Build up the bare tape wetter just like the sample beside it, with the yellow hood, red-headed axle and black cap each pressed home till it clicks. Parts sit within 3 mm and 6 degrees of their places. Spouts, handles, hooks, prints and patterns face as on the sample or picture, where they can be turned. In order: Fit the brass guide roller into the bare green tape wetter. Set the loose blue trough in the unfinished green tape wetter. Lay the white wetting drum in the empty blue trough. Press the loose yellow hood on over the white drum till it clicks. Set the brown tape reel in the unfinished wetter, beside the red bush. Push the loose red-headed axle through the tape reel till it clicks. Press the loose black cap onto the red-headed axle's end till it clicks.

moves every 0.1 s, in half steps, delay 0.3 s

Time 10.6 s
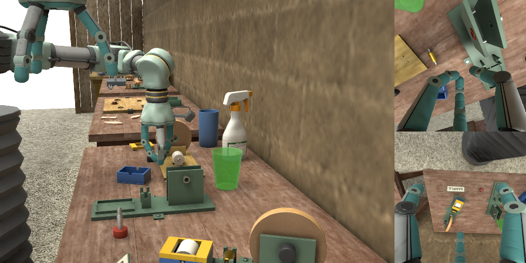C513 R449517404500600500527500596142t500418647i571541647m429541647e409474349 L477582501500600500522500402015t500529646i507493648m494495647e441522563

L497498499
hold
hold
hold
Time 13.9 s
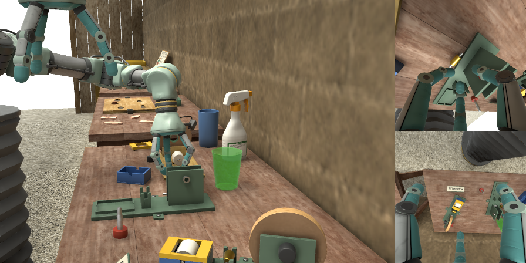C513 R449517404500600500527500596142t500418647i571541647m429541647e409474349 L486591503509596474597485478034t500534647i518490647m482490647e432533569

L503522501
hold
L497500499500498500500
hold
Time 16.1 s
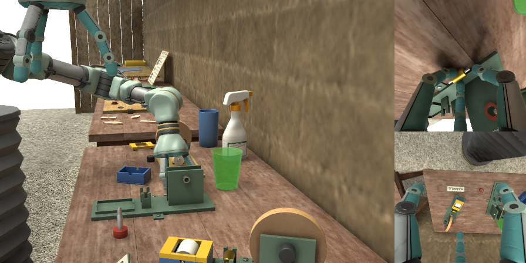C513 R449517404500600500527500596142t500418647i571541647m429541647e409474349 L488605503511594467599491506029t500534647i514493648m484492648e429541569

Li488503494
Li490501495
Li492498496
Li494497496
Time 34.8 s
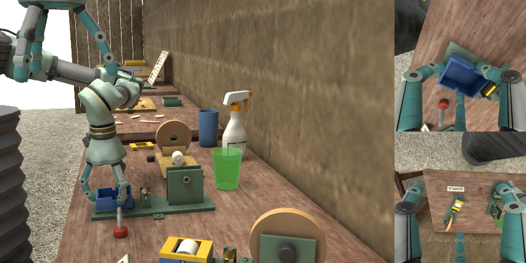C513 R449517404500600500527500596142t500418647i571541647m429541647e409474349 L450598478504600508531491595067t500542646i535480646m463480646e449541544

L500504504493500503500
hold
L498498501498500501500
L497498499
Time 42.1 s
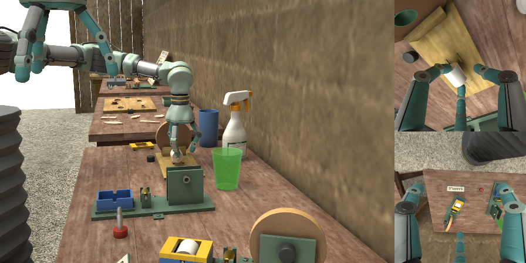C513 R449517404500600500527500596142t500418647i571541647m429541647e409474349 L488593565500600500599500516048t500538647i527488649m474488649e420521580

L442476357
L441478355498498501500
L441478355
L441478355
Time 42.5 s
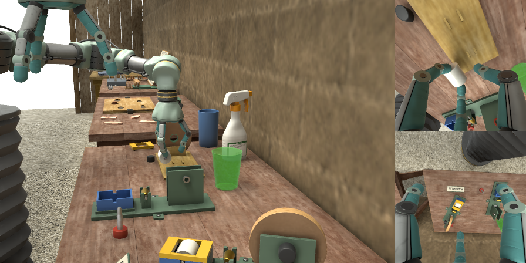C513 R449517404500600500527500596142t500418647i571541647m429541647e409474349 L479588540500600500599500517048t500538647i527488649m473488649e421519580

L441478355500498500500
L442478357e574512437
L443480359
L445486371
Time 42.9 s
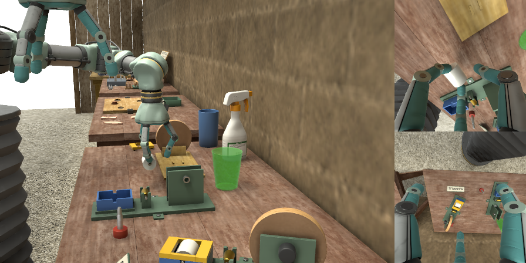C513 R449517404500600500527500596142t500418647i571541647m429541647e409474349 L469585516500600500598500518048t500538647i527488648m473488649e429522574

L451490380498498501500
L456500397
L463508411
L470518434
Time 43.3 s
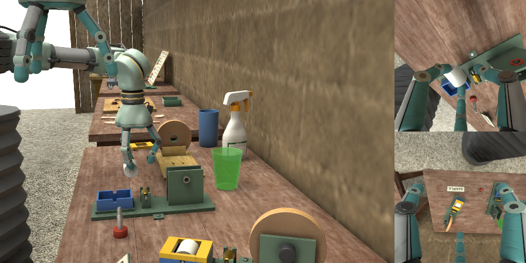C513 R449517404500600500527500596142t500418647i571541647m429541647e409474349 L462582496501600500598499519048t500538647i527488649m473488649e438523565

L478526455
L488520475
hold
L497502497
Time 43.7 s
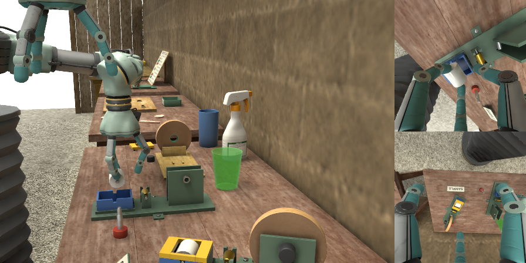C513 R449517404500600500527500596142t500418647i571541647m429541647e409474349 L456585482500600500598500520048t500538647i527488648m473488649e448528552

hold
hold
L497496499
L497502499
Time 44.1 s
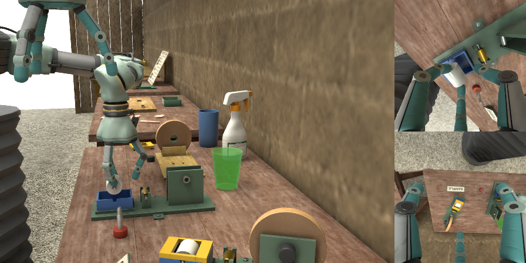C513 R449517404500600500527500596142t500418647i571541647m429541647e409474349 L455587480500600499598500520048t500538647i527488648m473488649e448530550

L497512499
L497524499
L497530499
L498530501500502500500
L498526501
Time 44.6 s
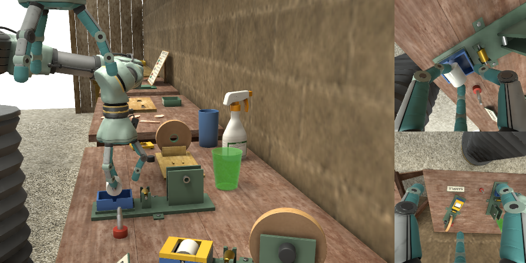C513 R449517404500600500527500596142t500418647i571541647m429541647e409474349 L455588480500600499598500520048t500538647i527488648m473488649e448530550

L498518501
L497510499
hold
hold
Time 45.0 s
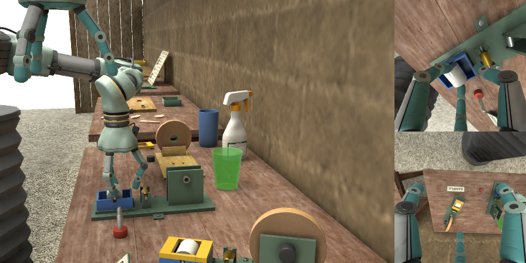C513 R449517404500600500527500596142t500418647i571541647m429541647e409474349 L455594480500600499598500519048t500538647i527488648m473488649e447533550

hold
Li491502498m509502498
Li497501499m503501499
L497494499t500501500i501500500m499500500
L497490503t500503500i502498500m498498500
L496476519500498500500t500504500i503498500m497498500
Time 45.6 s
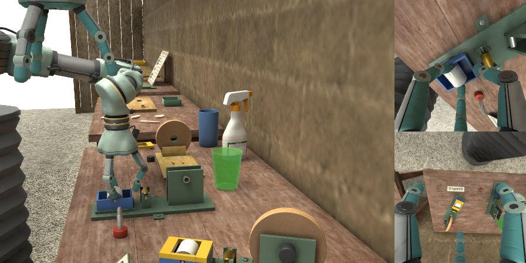C513 R449517404500600500527500596142t500418647i571541647m429541647e409474349 L455595480500600499598500519049t500538647i528488649m473488649e447534550

L494462541500494500500t500505500i503497500m497497500
L492462578500486500500t500511500i512491499m486490498
L490470611500478500500t500515500i514489498m482486496
L488484640500472500500t500510500m485487495
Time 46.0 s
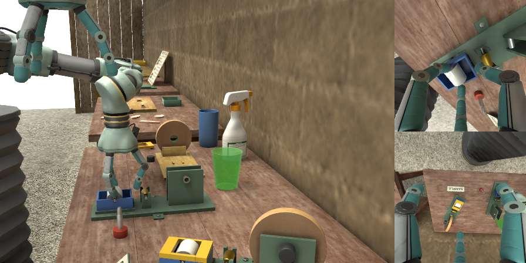C513 R449517404500600500527500596142t500418647i571541647m429541647e409474349 L455593482500600499598500519055t500541647i530487649m470486649e447533551

L488494655500466500500t500502500i506495499m493491496
L486502662503462501500t500496500i502498499m501496498
L488504661503460501500i500499500m504501501
L487502660503460501500m506504502
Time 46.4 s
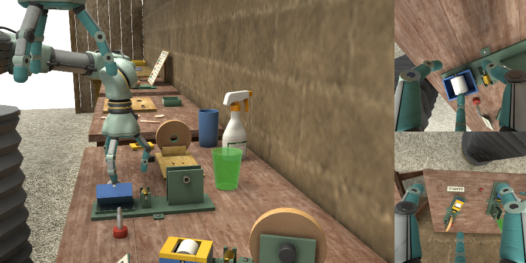C513 R449517404500600500527500596142t500418647i571541647m429541647e409474349 L454588503500600498594500534092t500554647i544476647m449471645e432526571

L489500659502458499500m506505502
L487500660502458499500
L487500660502456499500
L488500661502456499500e407454530
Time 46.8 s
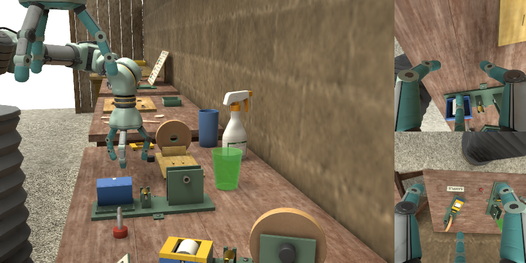C513 R449517404500600500527500596142t500418647i571541647m429541647e409474349 L453589527500600499585501552087t500550647i544475647m454472646e415521583

L488500661502456499500e416466522
L487500660502456499500e430474514
L487500660500456500500
L487500660500458500500
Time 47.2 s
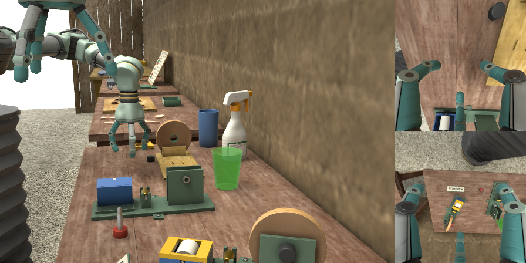C513 R449517404500600500527500596142t500418647i571541647m429541647e409474349 L451590557500600500567500574084t500550647i544475647m457475646e393509592

L487500660502458499500
L486502658502460499500
L488502655502462499500
L488504646502466499500
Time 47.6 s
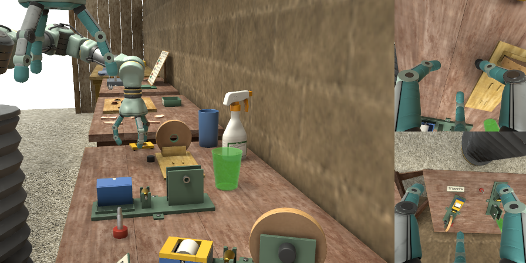C513 R449517404500600500527500596142t500418647i571541647m429541647e409474349 L449590584500600499547501588084t500550647i544475647m457475646e384506593

L488506635502470499500
L489508616502474499500
L491512598502478499500
L493520576503484501500
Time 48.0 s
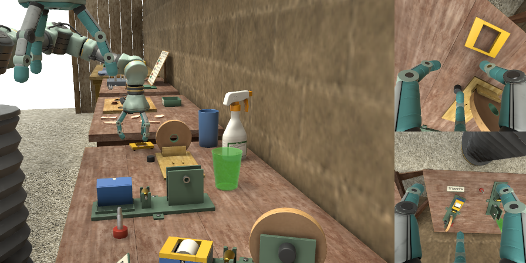C513 R449517404500600500527500596142t500418647i571541647m429541647e409474349 L448592606500600499530501595084t500550647i544475647m457475646e383505593

L494524556502490499500
L496518534
L497508514502498499500
L497500503
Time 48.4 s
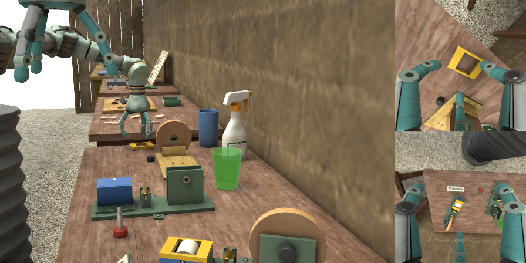C513 R449517404500600500527500596142t500418647i571541647m429541647e409474348 L447594623500600500518501598084t500550647i544475647m457475646e388508593

hold
hold
hold
L500500496
L502506493499500498500
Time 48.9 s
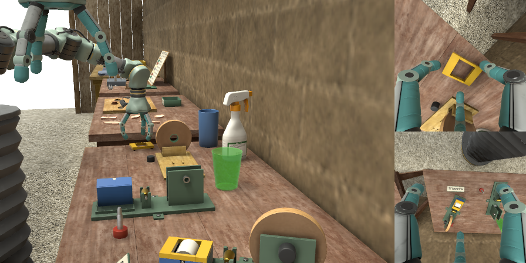C513 R449517404500600500527500596142t500418647i571541647m429541647e409474348 L447597626500600500517500599084t500550647i544475647m457475646e391510592

L500516494
L499524496
L497530497
L497532499
L497530499
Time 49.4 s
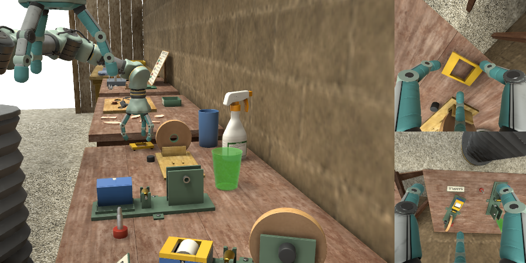C513 R449517404500600500527500596142t500418647i571541647m429541647e409474348 L447599625500600500517500599084t500550647i544475647m457475646e391510592

L497524499
L497514497
L497504499
hold
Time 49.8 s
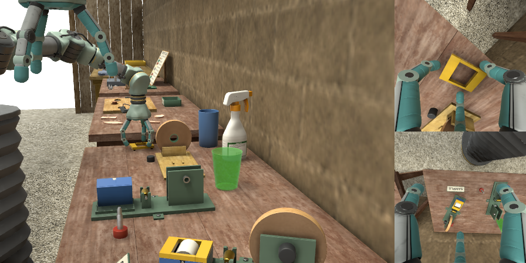C513 R449517404500600500527500596142t500418647i571541647m429541647e409474348 L447604625500600500517500599084t500550647i544475647m457475646e394512592

hold
Lt500496500i496502500m504502501
Lt500490500i491505500m504503501
Lt500495500i496502500m504503500
Lt500495500i496502500m504503500
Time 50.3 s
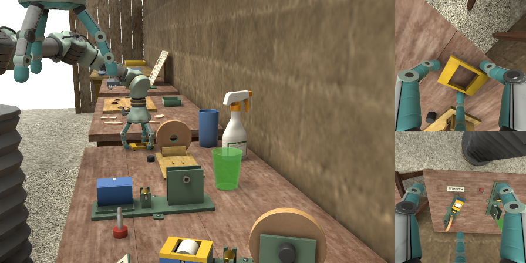C513 R449517404500600500527500596142t500418647i571541647m429541647e409474348 L447606625500600500517500599084t500550647i544475647m457475646e395513591

Lt500497500i497502500m505503500
Lt500499500i499501500m501500500
Lt500491498i489506497m511506498
Lt500483495i479512493m520512494
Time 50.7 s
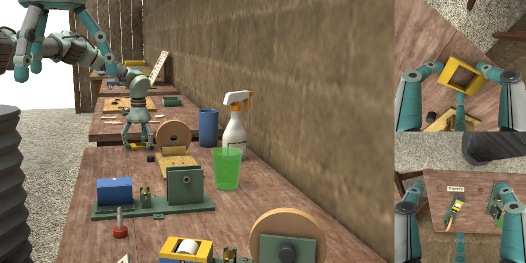C513 R449517404500600500527500596142t500418647i571541647m429541647e409474348 L447606625500600500517500599071t500542647i537479647m462478647e395513591

Lt500481494i477513492m523514492
Lt500485496i481511495m520512494
Lt500488497i484509496m516510496
Lt500489498i486508497m514510497
Lt500490498i488507497m512509497
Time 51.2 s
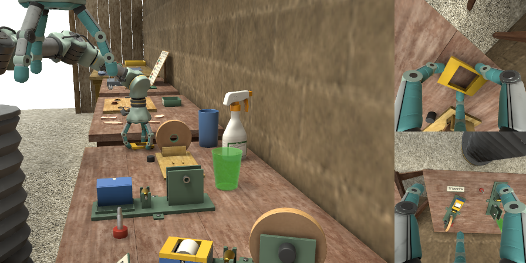C513 R449517404500600500527500596142t500418647i571541647m429541647e409474348 L447606625500600500517500599066t500540646i535480646m463478646e395513591

Lt500491498i489506497
Li489506498m511508497
L498488488i490506498
L497470471i489506498m512508497e475492508
L498458441
L500454406502502499500
L500460373
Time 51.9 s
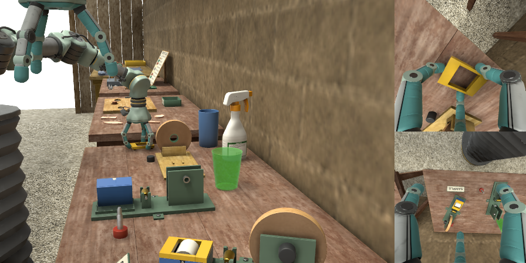C513 R449517404500600500527500596142t500418647i571541647m429541647e409474348 L447605624500600500517500599067t500541646i535480646m463479646e394512591

L501468354502504499500
L501476343502504499500
L503482338502506499500
L503482336502506499500e513506499
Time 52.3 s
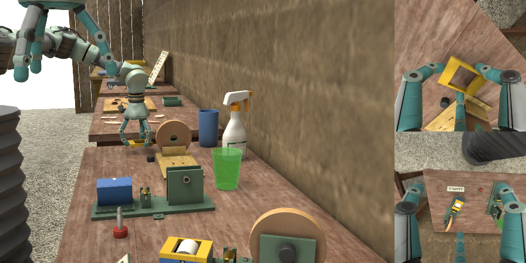C513 R449517404500600500527500596142t500418647i571541647m429541647e409474348 L447599609501600501517499598067t500541646i535480646m463479646e386508593

L501484337501506497500e525514497
L501482337501506497500e537524496
L499484337501506497500
L501482337502506499500
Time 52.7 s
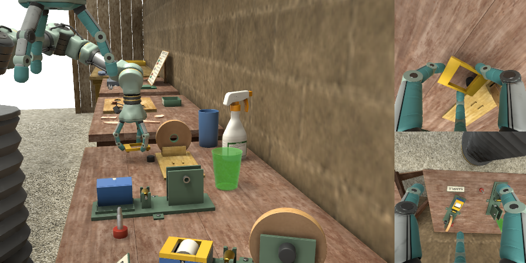C513 R449517404500600500527500596142t500418647i571541647m429541647e409474349 L448596582501600503521497598067t500541646i535480646m463479646e385506593

L501484337502506499500
L501484337502506499500
L501484338502506499500
L501482338502504499500
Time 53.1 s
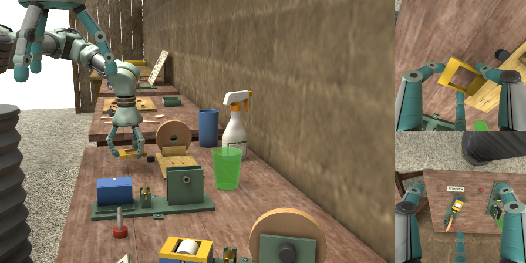C513 R449517404500600500527500596142t500418647i571541647m429541647e409474348 L449594556502600504524496597067t500541646i535480646m463479646e392510592

L501482338502504499500
L501482338502504499500
L501484338502506499500
L502484345502506499500
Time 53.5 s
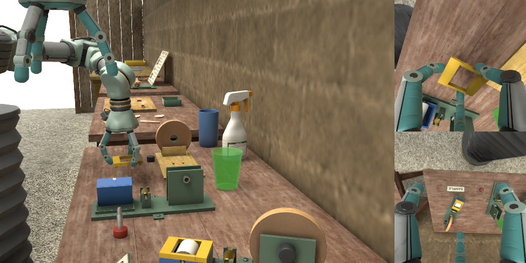C513 R449517404500600500527500596142t500418647i571541647m429541647e409474349 L450591525503600506527494596067t500541646i535480646m463479646e415520583

L499486354
L499488371502504499500
L499492389
L498496406m512509497
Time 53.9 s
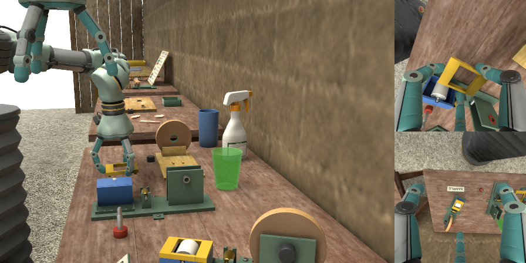C513 R449517404500600500527500596142t500418647i571541647m429541647e409474349 L450589503503600507530493595067t500541646i535480646m463479646e433526570

L498500423499502498500
L498504445
hold
L498500488
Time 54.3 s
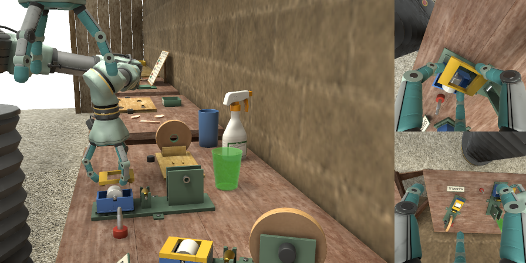C513 R449517404500600500527500596142t500418647i571541647m429541647e409474349 L451589484503600508531492595067t500541646i535480646m463479646e447531551

L497498497500500500500
hold
hold
hold
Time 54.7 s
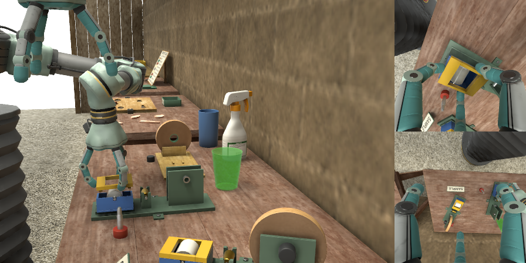C513 R449517404500600500527500596142t500418647i571541647m429541647e409474349 L451589479504600507532492594067t500541646i535480646m462479646e451532545

hold
L499508503
L498518505501502497500
L498524505
L497520503
L497520503
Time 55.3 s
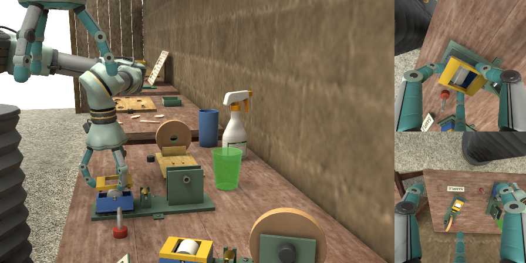C513 R449517404500600500527500596142t500418647i571541647m429541647e409474349 L451590479504600507532492594067t500541646i535480646m462479646e451532544

L499520503t500488498i489507498m512509498
L497518499i488507497m513509498
L494512496t500486497m513510498
L492506497497500503500t500491498i492508498m506504500
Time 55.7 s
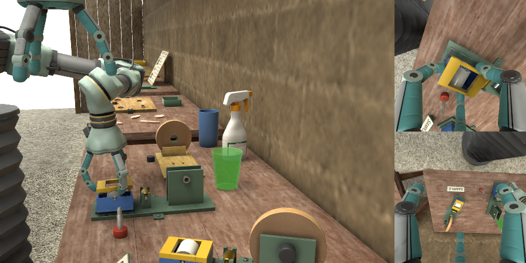C513 R449517404500600500527500596142t500418647i571541647m429541647e409474349 L451592479506600507533492594067t500542646i535480646m463480645e450534545

L494508500491500505500t500493499i496506499m502501501
L495512504488500507500t500495499i500505500m500498501
L498514505490500506500t500495499i501504500m499497502
L497512503493500505500m498496502
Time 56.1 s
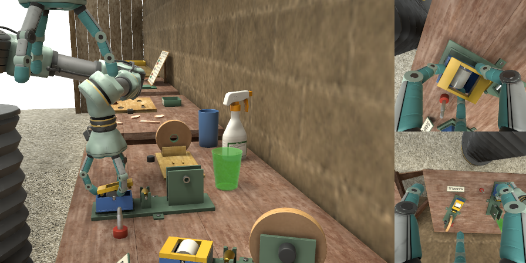C513 R449517404500600500527500596142t500418647i571541647m429541647e409474349 L451594479505600507532492594061t500541646i533480646m467484644e450535545

hold
Lt500493499m498497502
L496510500
Li498504500
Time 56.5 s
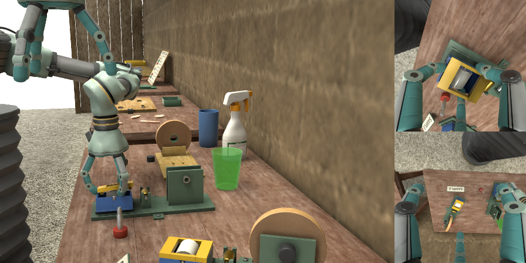C513 R449517404500600500527500596142t500418647i571541647m429541647e409474349 L451595479503600499533500595063t500542646i535482646m467483644e447537550

hold
L494502500
L494486500
L494480500
L495482498t500495499i497503499m499499502
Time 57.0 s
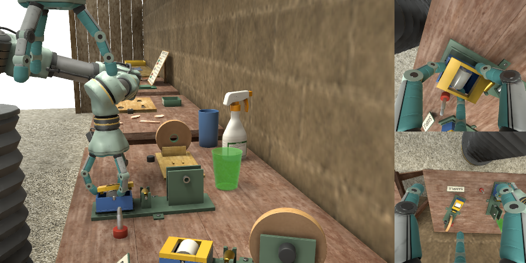C513 R449517404500600500527500596142t500418647i571541647m429541647e409474349 L451595479503600499532500595062t500541646i535482646m467483643e447537550

Lt500493499i495503499m503503501
Lt500495499i495502499
L497494499t500496500i497502500m502502500
Lt500498500i498502500m501501500
